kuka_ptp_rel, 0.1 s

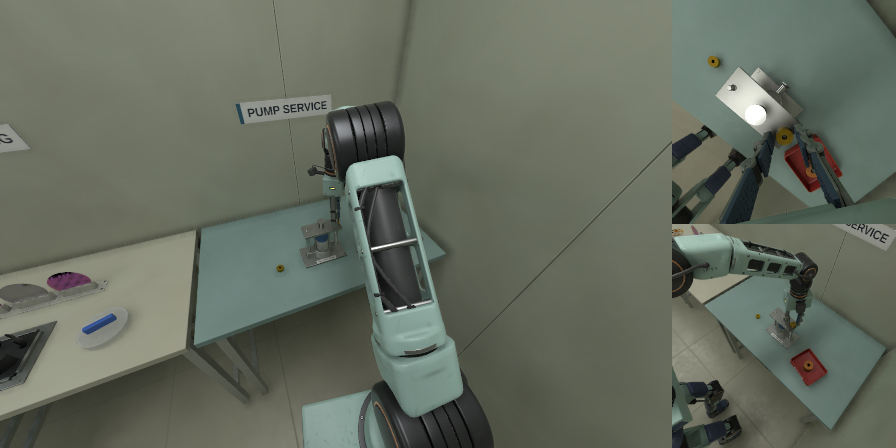R joints -8 41 -12 76 8 65 106, 617 6 172, 0 -1 -100, 94 -35 0, 37. Torso joints 397. Base. Camera 2 120 691, 74 -14 -66, -19 -98 0

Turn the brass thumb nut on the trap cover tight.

PTP_REL {A1 1.93, A2 0.02, A3 2.71, A4 -0.28, A5 -1.49, A6 0.24, A7 -11.21}
